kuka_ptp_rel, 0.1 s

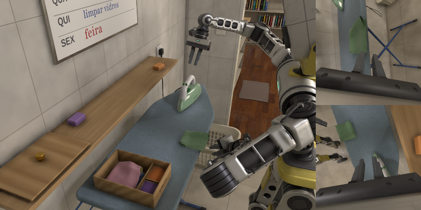R joints 116 61 -99 90 -65 85 -50, 486 -280 1186, 17 34 -92, 98 -18 11, 20. L joints 63 40 -122 137 -19 -68 5, 310 36 914, 65 -49 -58, -50 31 -81, 20. Torso joints 483. Base. Camera 236 941 1653, 30 -81 -50, -94 -33 -2

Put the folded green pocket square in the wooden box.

R: PTP_REL {A1 0.25, A2 -1.59, A3 0.02, A4 -3.91, A5 0.70, A6 2.43, A7 -1.16}
L: PTP_REL {A1 0.04, A2 -0.37, A3 -0.78, A4 0.01, A5 -1.00, A6 -0.85, A7 -0.05}
